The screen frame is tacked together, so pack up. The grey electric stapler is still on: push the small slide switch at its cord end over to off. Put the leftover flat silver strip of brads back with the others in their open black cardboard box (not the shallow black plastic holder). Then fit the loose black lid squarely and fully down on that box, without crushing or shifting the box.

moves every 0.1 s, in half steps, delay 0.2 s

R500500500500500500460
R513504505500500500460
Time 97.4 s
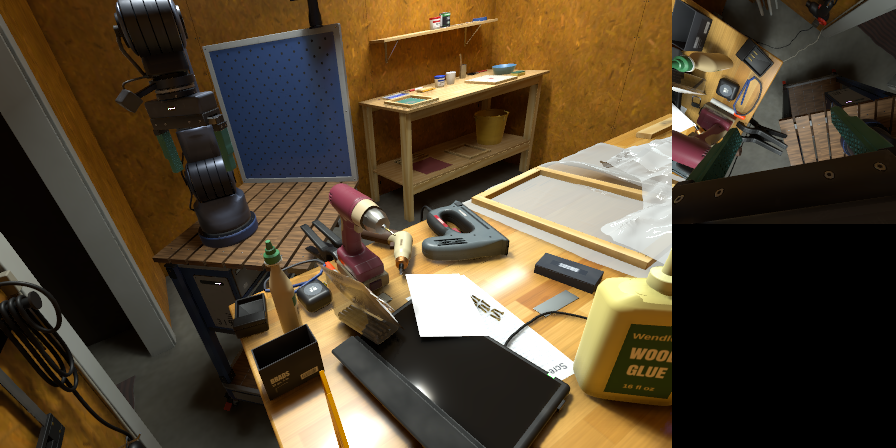C528 R429543400500600500404500529110e383447510

R532510513500498500460
R561518525
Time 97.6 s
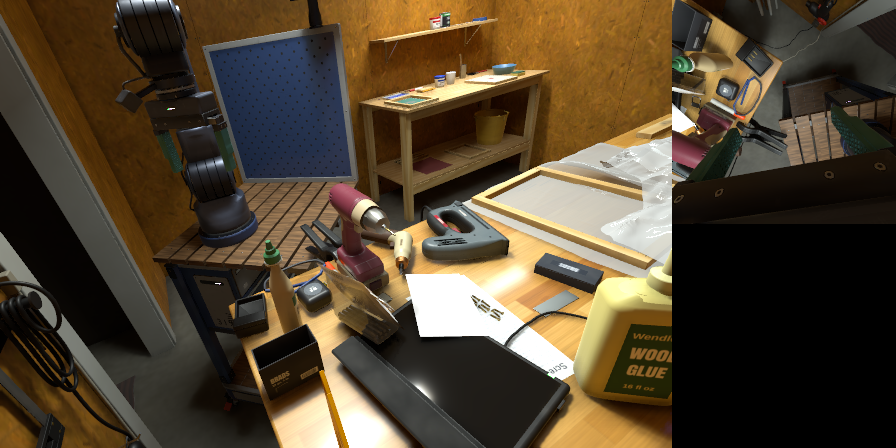C528 R429543400500600500404500529110e383447510

R588526535500496500460
R613534546500496500460
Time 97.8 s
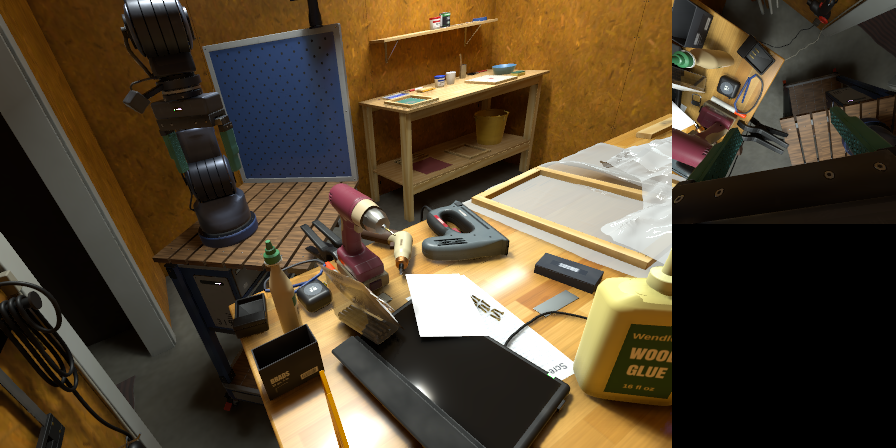C528 R433544402500600500404500529097e383446510

R627540553500496500460
R636542557500496498460
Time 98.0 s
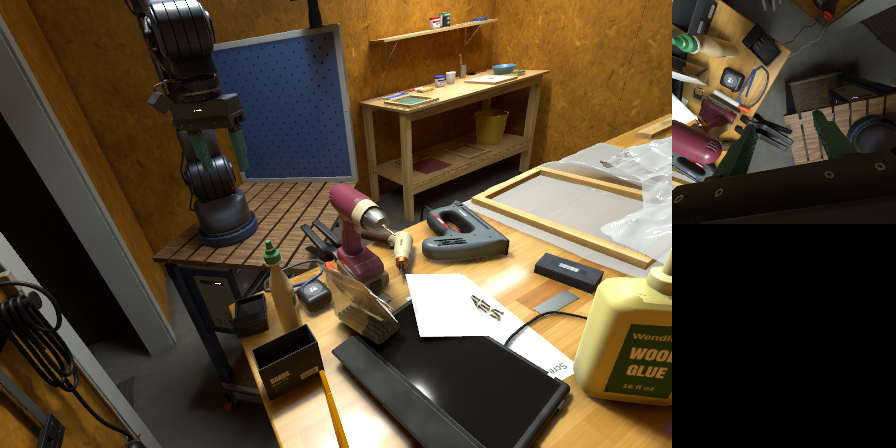C528 R441546405500600500404500528058e384446509

R638542559500496498472
R640542558500494498500
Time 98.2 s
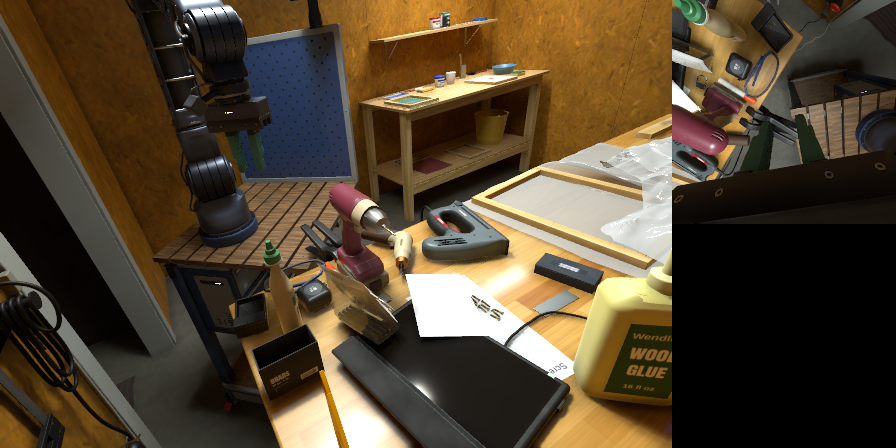C528 R452550409499600500404499526018e386446507

R640544558
R640544558500496500500
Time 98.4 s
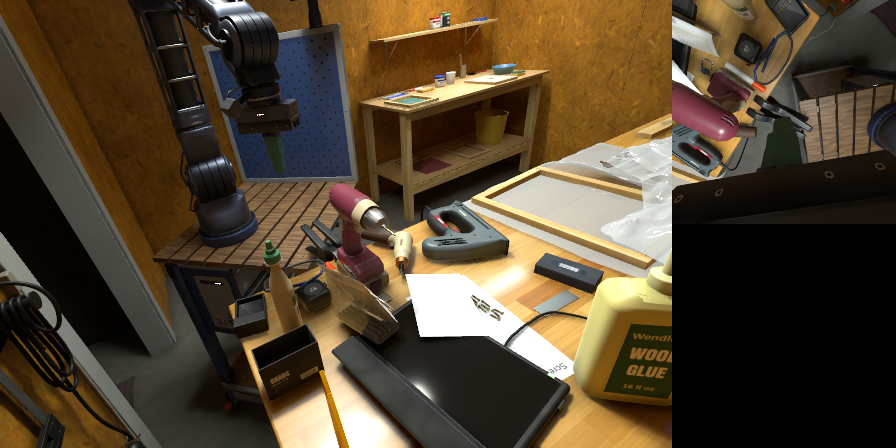C528 R465554415500600500403500525000e388446503

R640542558500496500500
R640542558500494498500
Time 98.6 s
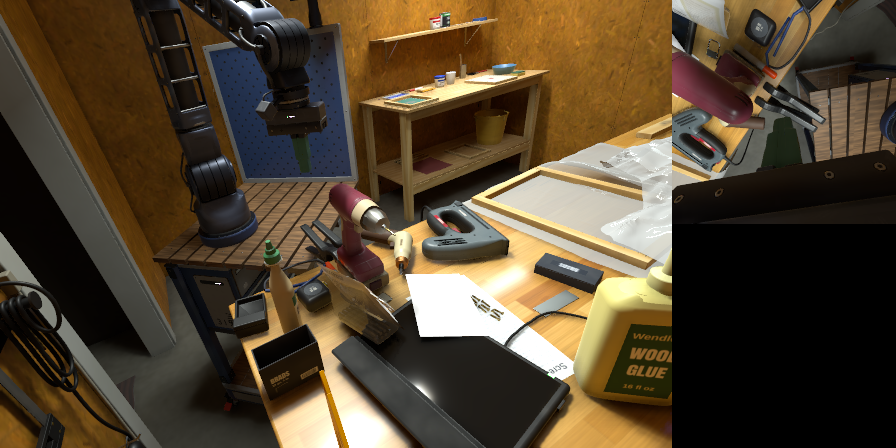C528 R477558420500600500403500524000e392447498

R640542558502494498500
R640544558
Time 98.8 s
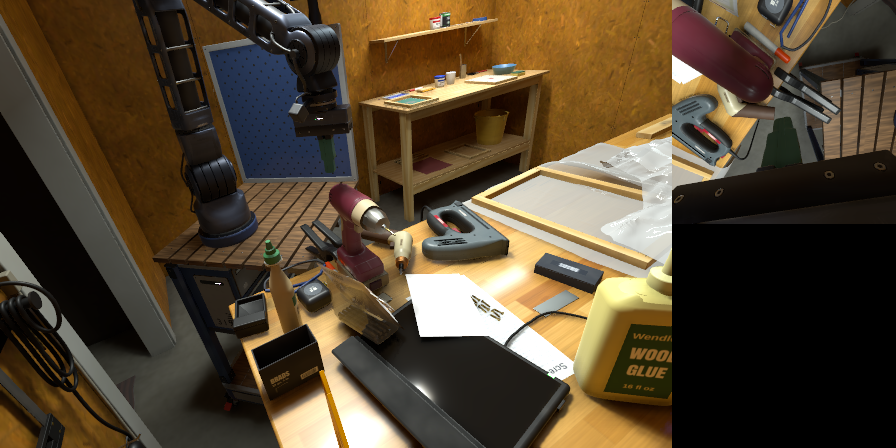C528 R490561425499600499403499522000e397447492

R642544556502496500500
R640544556500494498500
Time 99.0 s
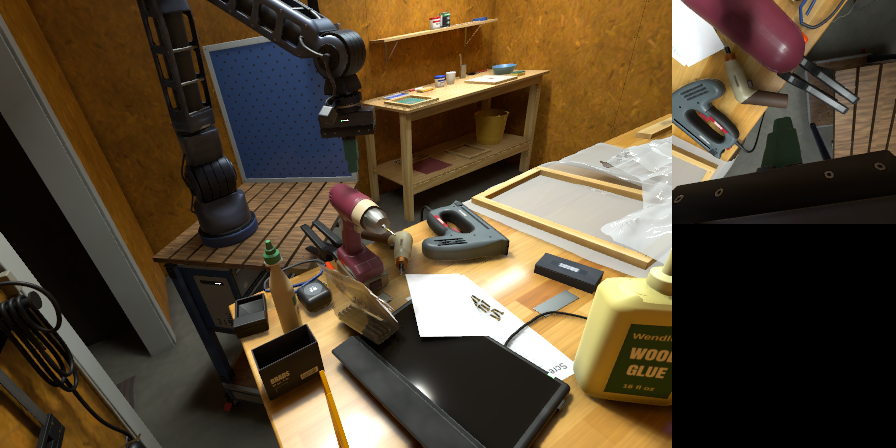C528 R502565430500600500402500520000e403449486

R640544558500494498500
R638542559500494498500e603540458
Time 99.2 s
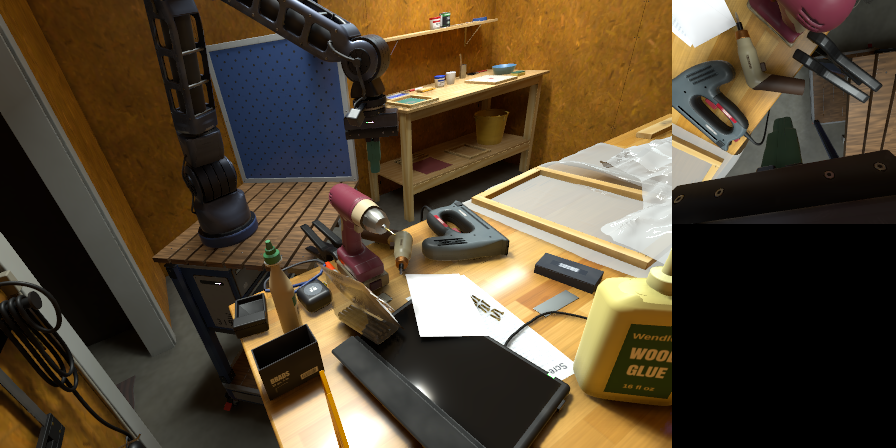C528 R514569435499600500402499519000e411451480

R638542559
R629540555500496500500
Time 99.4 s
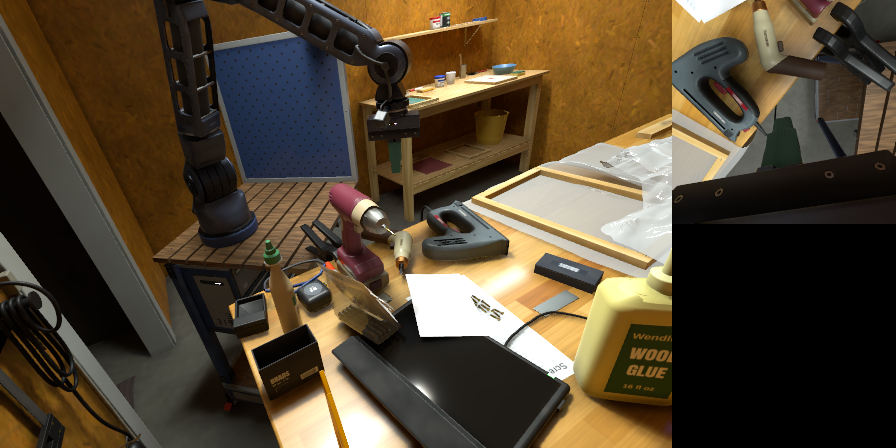C528 R527573440500600500402500518000e419454475

R615536546
R590528537
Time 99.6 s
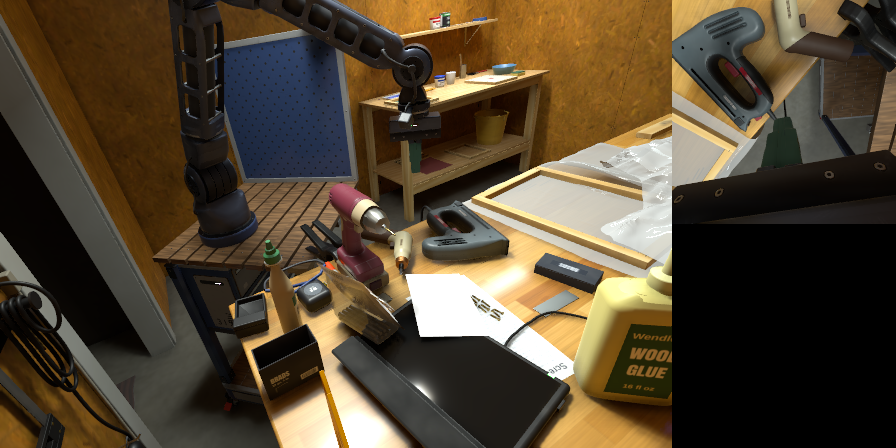C528 R539577445500600500401500516000e429458471

R565520526
R539512518
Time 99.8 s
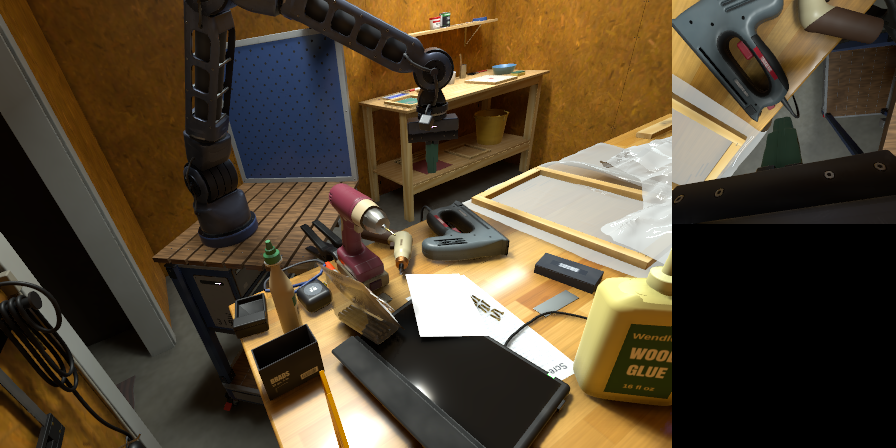C528 R549580449499600500401499516000e438463469

hold
hold
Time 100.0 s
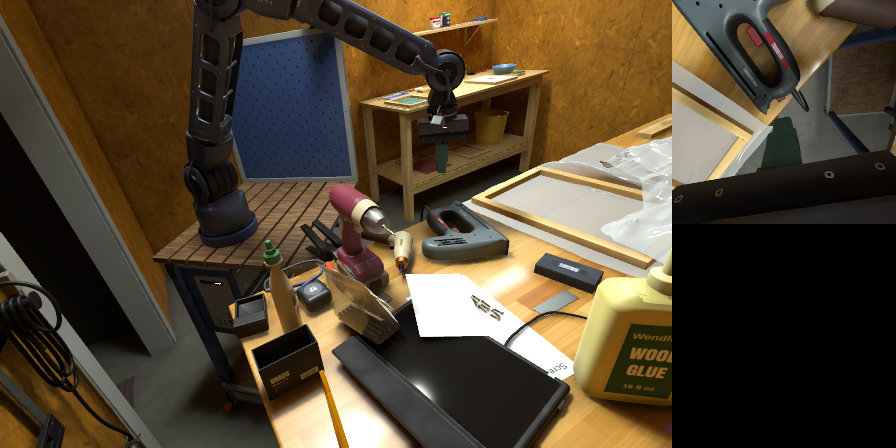C528 R555582452499600500401499515000e445466468

hold
R500504500
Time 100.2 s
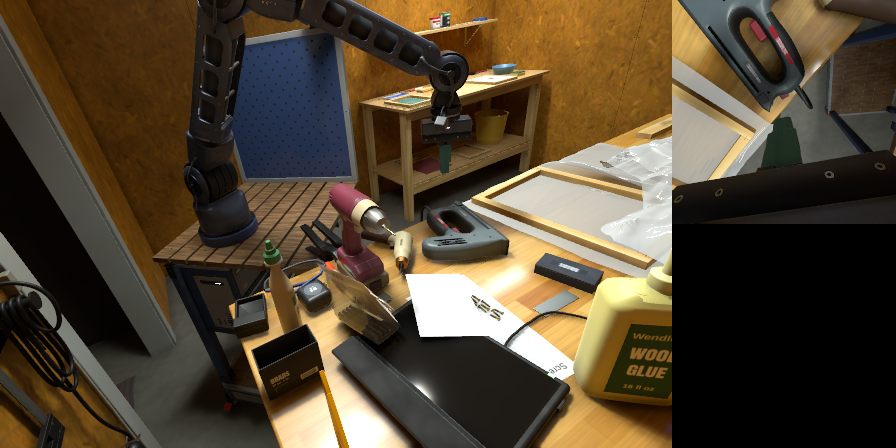C528 R556582452500600500401500515000e445466468

R500524502
R501554504500498500500
R499588506
